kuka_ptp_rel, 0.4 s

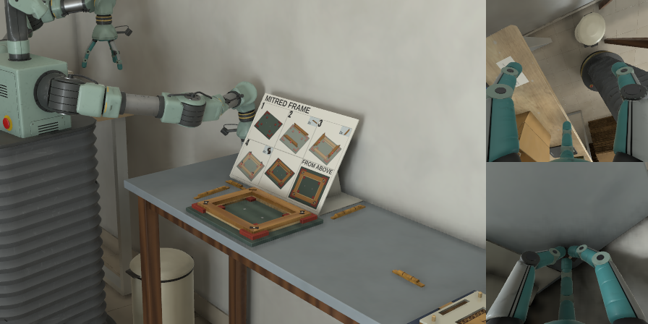R joints 76 33 -70 47 -145 100 159, 676 -382 17, 15 -10 -98, 99 6 15, 7, tips 0 -11 146, 10 5 147, -12 6 147. L joints 119 39 -100 85 -112 125 -87, 521 243 291, 0 0 -100, 0 -100 0, 142, tips 0 82 147, 71 -41 147, -71 -41 147. Torso joints 321. Base. Camera -1089 -1974 816, 69 65 -32, 68 -73 1

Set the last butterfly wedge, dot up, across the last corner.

R: PTP_REL {A1 -2.07, A2 5.56, A3 -0.67, A4 17.25, A5 -1.83, A6 4.62, A7 8.94}
R: GRIP(0.0)
